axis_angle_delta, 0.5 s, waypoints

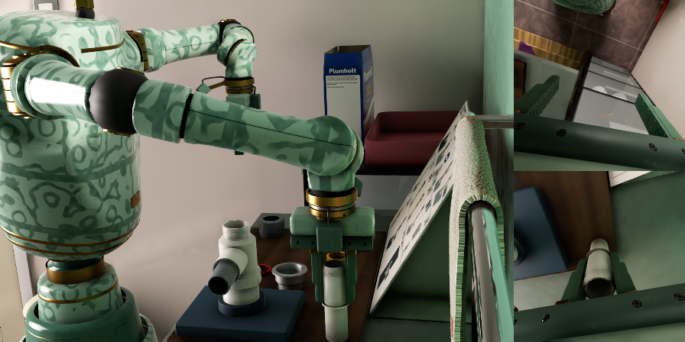R 593 -462 84, 0 -1 -100, 100 -9 0, 31. L 364 191 153, 0 0 -100, 0 100 0, 110. Base. Camera 634 -1375 514, -15 95 -26, 99 14 -6

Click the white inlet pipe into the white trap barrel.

right position: 0.0 0.1 4.1; rotation: 0.93 -0.36 0.06 0.6; gripper: 2.3
left position: 0.0 0.0 0.0; rotation: 0.80 0.58 -0.12 0.2
